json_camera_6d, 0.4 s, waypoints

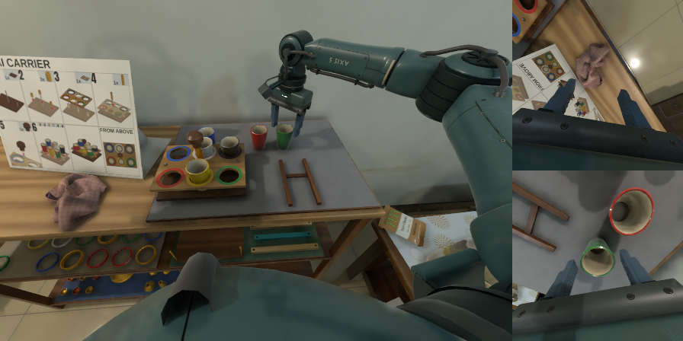R 88 -131 580, -1 69 73, -75 -49 45, 70. L -458 -45 285, 3 60 80, -73 56 -39, 70. Base. Head -14 46. Camera 1210, 0 -70 -72
{"right": {"position": [0.088, -0.131, 0.580], "rotation": [-0.666, 0.538, -0.517, -0.746, -0.488, 0.454], "gripper": 0.070}, "left": {"position": [-0.458, -0.045, 0.285], "rotation": [0.687, 0.570, -0.451, -0.726, 0.564, -0.393], "gripper": 0.070}, "base": [0.000, 0.000, 0.000], "head": [-0.249, 0.801]}

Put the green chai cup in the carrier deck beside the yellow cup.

{"right": {"position": [0.088, -0.126, 0.586], "rotation": [-0.666, 0.537, -0.517, -0.746, -0.487, 0.455], "gripper": 0.016}, "left": {"position": [-0.458, -0.045, 0.285], "rotation": [0.687, 0.570, -0.451, -0.726, 0.564, -0.393], "gripper": 0.070}, "base": [0.000, 0.000, 0.000], "head": [-0.247, 0.801]}
